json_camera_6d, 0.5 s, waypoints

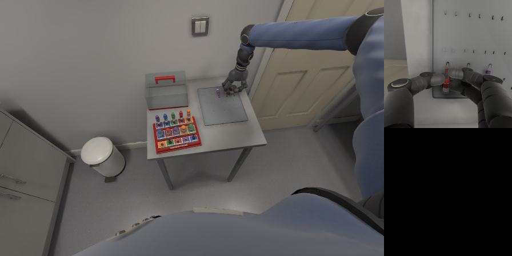R 251 -223 1106, -5 55 83, -99 9 -12, 6, tips 0 -18 159, 15 9 160, -15 12 160. Base. Head -8 57. Camera 1678, 0 -54 -84
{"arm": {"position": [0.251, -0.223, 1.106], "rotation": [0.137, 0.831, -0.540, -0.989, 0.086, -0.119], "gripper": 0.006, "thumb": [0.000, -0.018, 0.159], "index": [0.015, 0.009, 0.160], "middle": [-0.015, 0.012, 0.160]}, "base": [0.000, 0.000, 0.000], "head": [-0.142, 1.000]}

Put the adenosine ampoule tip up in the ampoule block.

{"arm": {"position": [0.234, -0.221, 1.074], "rotation": [0.137, 0.830, -0.540, -0.989, 0.087, -0.117], "gripper": 0.000, "thumb": [0.000, -0.014, 0.157], "index": [0.015, 0.008, 0.160], "middle": [-0.015, 0.008, 0.159]}, "base": [0.000, 0.000, 0.000], "head": [-0.142, 0.997]}
